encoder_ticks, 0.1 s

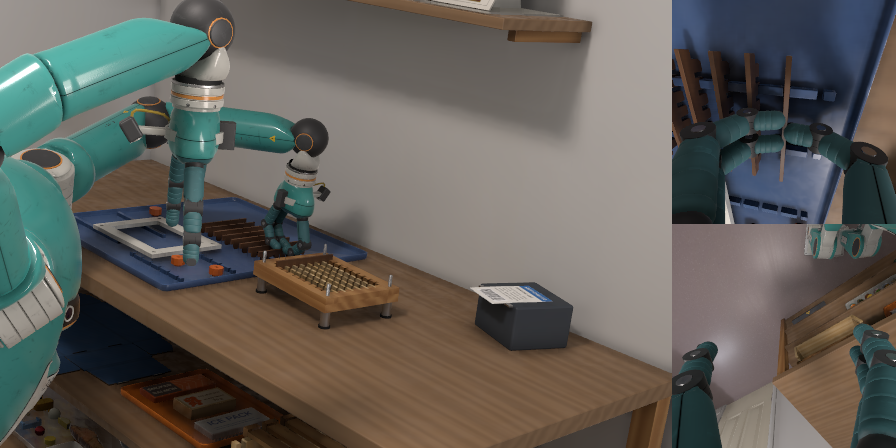R joints 67 143 2 108 -31 108 122, 292 -329 270, 0 0 -100, 0 100 0, 126, tips 0 -75 146, 12 74 147, -12 74 147. L joints 119 87 -81 85 -83 99 -35, 547 428 16, -8 14 -99, 50 -85 -16, 0, tips 0 9 129, 12 -7 130, -12 -7 130. Torso joints 307. Base. Camera 177 -1576 637, 22 94 -26, 97 -20 11
2812,3671,2070,3276,1690,3282,3433,126,0,-75,146,12,74,147,-12,74,147,3403,3042,1129,3012,1101,3172,1645,0,0,9,129,12,-7,130,-12,-7,130,307,0,0,2048

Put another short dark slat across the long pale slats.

2812,3671,2070,3277,1690,3282,3434,126,0,-75,146,12,74,147,-12,74,147,3408,3043,1132,3010,1102,3180,1643,0,0,-9,115,12,8,121,-12,6,121,307,0,0,2048
